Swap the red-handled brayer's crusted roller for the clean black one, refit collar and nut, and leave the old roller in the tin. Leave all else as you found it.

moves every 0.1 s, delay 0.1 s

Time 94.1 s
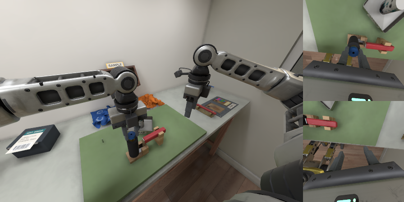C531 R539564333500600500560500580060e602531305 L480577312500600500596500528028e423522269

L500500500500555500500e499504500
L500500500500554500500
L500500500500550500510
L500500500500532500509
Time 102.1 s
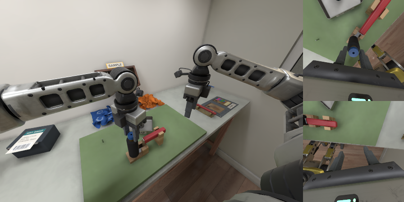C531 R539564333500600500560500580060e602531305 L480577313500600500581500442037e422525270

L500500500500496500500
L500500500500477500500e500495499
L500500500500456500500
L500500500500447500500
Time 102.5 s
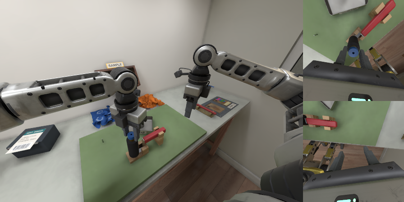C531 R539564333500600500560500580060e602531305 L480577313500600500596500472037e422523270

L500500500500446500500e500494499
L500500500500446500500
L500500500500446500500
L500500500500446500500e501494499
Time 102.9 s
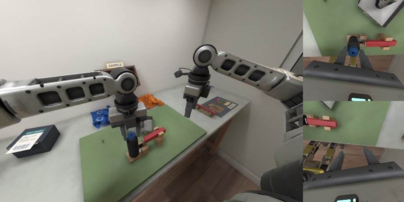C531 R539564333500600500560500580060e602531305 L480577313500600500586500552037e422522269

L500500500500445500500
L500500500500445500500
L500500500499446500500e502492499
L500500500499446500500
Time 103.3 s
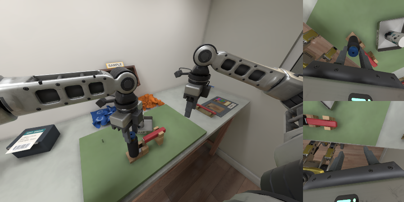C531 R539564333500600500560500580060e602531305 L480577312500600500520500598037e423519269

L500500500500446500500
L500500500500446500500e501492498
L500500500500446500500
L501500500500446500500
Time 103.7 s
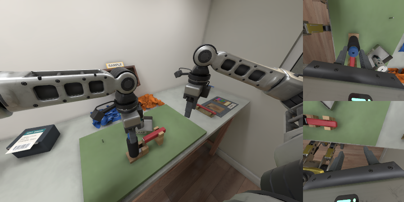C531 R539564333500600500560500580060e602531305 L480577313500600500441500581037e424516268

L500500500500445500500e502491498
L500500500500445500500
L500499500500446500500e504489498
L500500500500446500500
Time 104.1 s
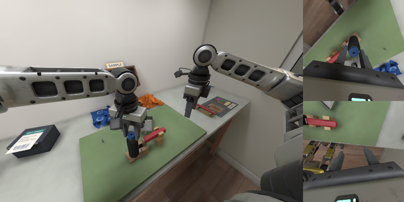C531 R539564333500600500560500580060e602531305 L481577313500600500401500511037e425512267

L500500500500446500500
L500500500500446499500e504489497
L500500500500446500500
L500500500500446500500
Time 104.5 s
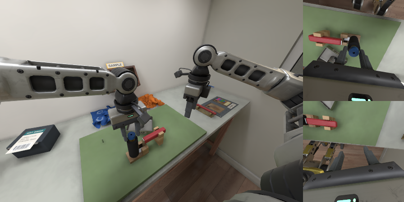C531 R539564333500600500560500580060e602531305 L480577313500600500424500435037e427507266

L500500500500445500500e506489497
L500500500500445500500
L500499500500446500500e508487496
L500500500500446500500
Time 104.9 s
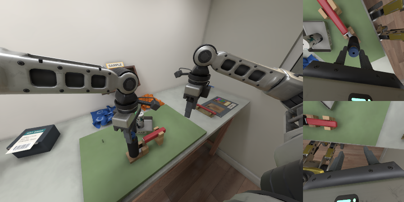C531 R539564333500600500560500580060e602531305 L480577313500600500497500400037e430502265

L500500500500450500500e509487495
L500500500500469500500
L500500500500489500500
L500500500
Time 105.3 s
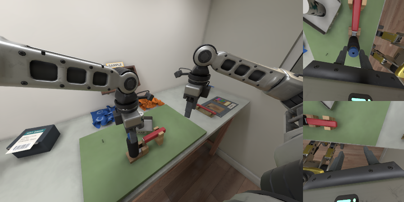C531 R539564333500600500560500580060e602531305 L480577313500600500545500410037e433499264

L500500500500500500486
hold
hold
hold
L500500500500501500493
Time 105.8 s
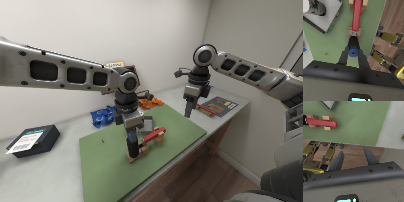C531 R539564333500600500560500580060e602531305 L480577313500600500545500411028e433499264

L500500500500501500504
hold
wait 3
L500500500500523500500
L500500500500546500500
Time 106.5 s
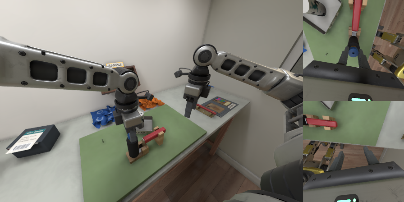C531 R539564333500600500560500580060e602531305 L480577313500600500540500408028e432500264

L500500500500553500500e491511503
L500500500500554500500
L500500500500554500500
L500500500500554500500e493511503
